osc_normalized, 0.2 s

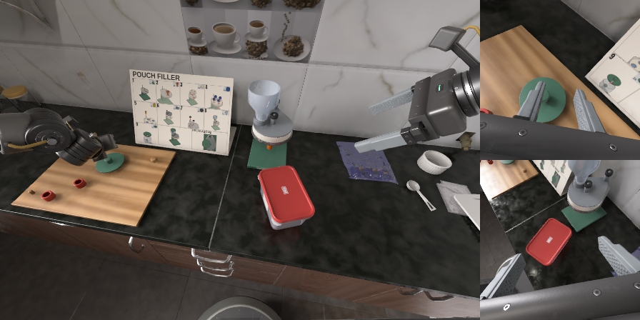R 428 -260 368, 41 49 -77, 83 -55 9, 110. L 637 475 119, 69 33 -65, 44 -90 1, 44. Base. Camera 129 -1 612, 66 -1 -75, -1 -100 0

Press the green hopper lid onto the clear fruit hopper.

[0.000, 0.000, 0.000, 0.000, 0.000, 0.000, -1.00, -0.009, 0.097, -0.131, 0.006, -0.008, 0.037, 0.21, 0.000, 0.000, 0.000]
